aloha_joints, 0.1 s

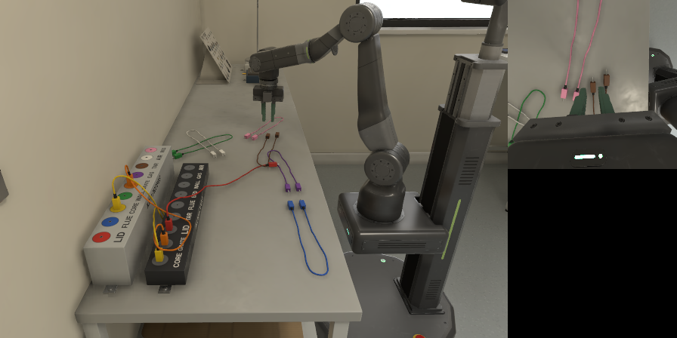R joints 32 25 81 0 75 67, 424 -305 75, -1 0 -100, -99 16 1, 22. Torso joints 253. Base. Camera 494 1053 567, -1 -89 -46, -100 1 0
[0.557, 0.439, 1.405, -0.005, 1.302, 1.173, 0.20, 0.253, 0.000, 0.000, 0.000]

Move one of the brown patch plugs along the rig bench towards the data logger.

[0.595, 0.467, 1.395, -0.013, 1.281, 1.180, 0.20, 0.253, 0.000, 0.000, 0.000]
